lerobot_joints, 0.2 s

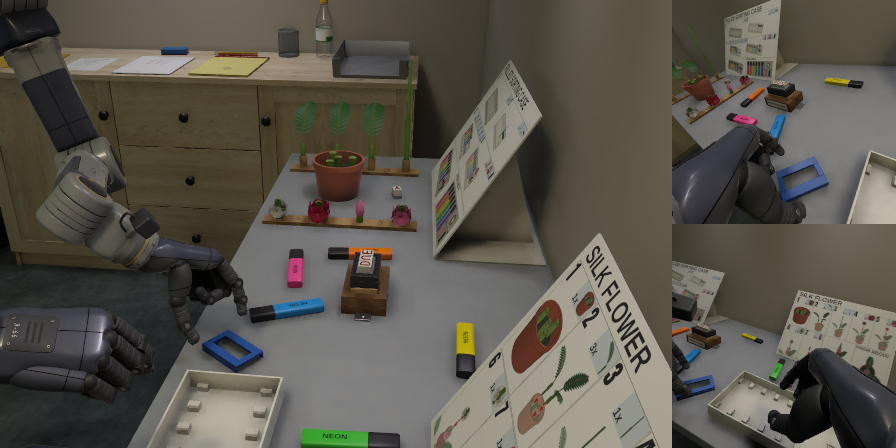R joints -29 20 85 107 41 -101 -44, 436 -270 142, 22 50 -84, 95 8 29, 18, tips 15 24 124, 15 70 126, 7 44 74, -10 40 66, -22 39 60. L joints -23 25 -43 79 -29 -98 120, 458 -44 52, 35 -19 -92, -57 -82 -5, 45, tips 15 -6 124, 15 -88 126, 6 -43 74, -10 -40 66, -21 -39 59. Torso joints 589. Base. Camera 716 -769 558, -12 89 -43, 99 13 0
{"right_j1.pos": -29.4, "right_j2.pos": 20.4, "right_j3.pos": 85.2, "right_j4.pos": 107.0, "right_j5.pos": 40.9, "right_j6.pos": -101.0, "right_j7.pos": -44.3, "right_grip.pos": 18, "right_thumb_x.pos": 15.3, "right_thumb_y.pos": 24.0, "right_thumb_z.pos": 124.3, "right_index_x.pos": 15.3, "right_index_y.pos": 69.7, "right_index_z.pos": 125.8, "right_middle_x.pos": 6.6, "right_middle_y.pos": 43.6, "right_middle_z.pos": 73.7, "right_ring_x.pos": -9.8, "right_ring_y.pos": 40.2, "right_ring_z.pos": 66.1, "right_little_x.pos": -21.5, "right_little_y.pos": 39.1, "right_little_z.pos": 59.5, "left_j1.pos": -22.6, "left_j2.pos": 24.7, "left_j3.pos": -42.6, "left_j4.pos": 79.5, "left_j5.pos": -29.2, "left_j6.pos": -98.2, "left_j7.pos": 120.3, "left_grip.pos": 47, "left_thumb_x.pos": 14.8, "left_thumb_y.pos": -5.7, "left_thumb_z.pos": 124.2, "left_index_x.pos": 15.1, "left_index_y.pos": -87.6, "left_index_z.pos": 125.6, "left_middle_x.pos": 6.4, "left_middle_y.pos": -43.3, "left_middle_z.pos": 74.4, "left_ring_x.pos": -9.8, "left_ring_y.pos": -40.4, "left_ring_z.pos": 66.0, "left_little_x.pos": -21.1, "left_little_y.pos": -38.8, "left_little_z.pos": 59.3, "t1.pos": 589.4, "forward.pos": 0.0, "left.pos": 0.0, "turn_left.pos": 0.0}

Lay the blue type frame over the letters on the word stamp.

{"right_j1.pos": -29.3, "right_j2.pos": 20.4, "right_j3.pos": 85.2, "right_j4.pos": 107.0, "right_j5.pos": 40.9, "right_j6.pos": -101.0, "right_j7.pos": -44.3, "right_grip.pos": 18, "right_thumb_x.pos": 15.2, "right_thumb_y.pos": 24.1, "right_thumb_z.pos": 124.3, "right_index_x.pos": 14.5, "right_index_y.pos": 69.5, "right_index_z.pos": 125.7, "right_middle_x.pos": 6.6, "right_middle_y.pos": 43.7, "right_middle_z.pos": 73.9, "right_ring_x.pos": -9.9, "right_ring_y.pos": 40.1, "right_ring_z.pos": 65.8, "right_little_x.pos": -21.2, "right_little_y.pos": 39.4, "right_little_z.pos": 59.1, "left_j1.pos": -22.7, "left_j2.pos": 25.0, "left_j3.pos": -42.3, "left_j4.pos": 77.4, "left_j5.pos": -29.0, "left_j6.pos": -96.5, "left_j7.pos": 121.2, "left_grip.pos": 42, "left_thumb_x.pos": 14.8, "left_thumb_y.pos": -11.2, "left_thumb_z.pos": 124.2, "left_index_x.pos": 15.2, "left_index_y.pos": -84.2, "left_index_z.pos": 125.6, "left_middle_x.pos": 6.5, "left_middle_y.pos": -43.5, "left_middle_z.pos": 73.8, "left_ring_x.pos": -9.9, "left_ring_y.pos": -40.4, "left_ring_z.pos": 65.7, "left_little_x.pos": -20.8, "left_little_y.pos": -38.7, "left_little_z.pos": 59.3, "t1.pos": 589.4, "forward.pos": 0.2, "left.pos": 0.0, "turn_left.pos": 0.0}
